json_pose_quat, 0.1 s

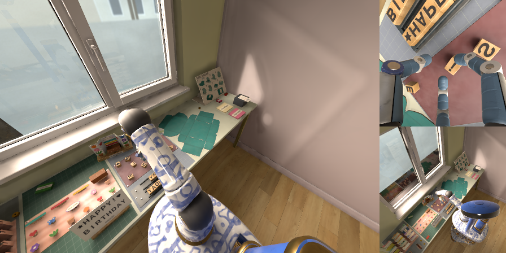R 490 -70 815, -41 -14 -90, 86 27 -43, 43, tips 0 -29 147, 26 15 147, -25 15 146. Base. Head -46 44. Camera -3 92 1536, 50 -52 -69, -72 -69 0
{"arm": {"position": [0.490, -0.070, 0.815], "rotation": [0.128, -0.574, -0.788, 0.181], "gripper": 0.043, "thumb": [0.000, -0.029, 0.147], "index": [0.026, 0.015, 0.147], "middle": [-0.025, 0.015, 0.146]}, "base": [0.000, 0.000, 0.000], "head": [-0.803, 0.767]}

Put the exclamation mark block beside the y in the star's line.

{"arm": {"position": [0.490, -0.070, 0.809]}}
